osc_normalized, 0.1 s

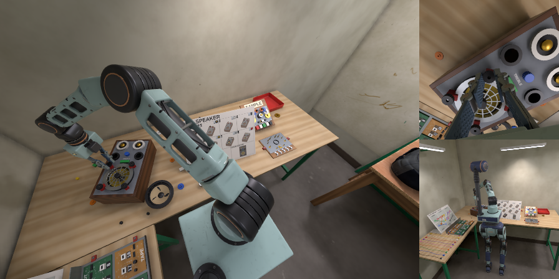R 480 418 956, 0 0 -100, 78 -62 0, 23. Base. Head -24 52. Camera -11 104 1549, 56 -25 -79, -41 -91 0

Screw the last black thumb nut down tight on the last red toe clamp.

[0.000, 0.000, 0.000, 0.001, -0.001, -0.324, 0.81, 0.000, 0.000, 0.000, 0.000, 0.000]
